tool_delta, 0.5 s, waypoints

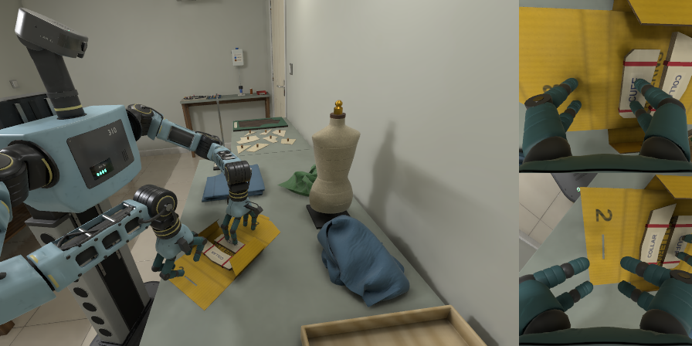R -226 488 447, 6 99 12, 60 -13 79, 35, tips 19 -26 113, 19 25 115, -19 24 113, -19 -25 113. L -98 538 628, -5 100 -5, -61 -7 -79, 75, tips 19 47 131, 19 -45 132, -19 -45 132, -19 46 132. Base. Camera 564, -3 45 89, 100 6 0

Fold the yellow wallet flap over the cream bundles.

R509480550495498500504t500498499i500502497m500503498r500497498 L500499516500501500504t500501500i500497500m500497500r500503500 B500500500
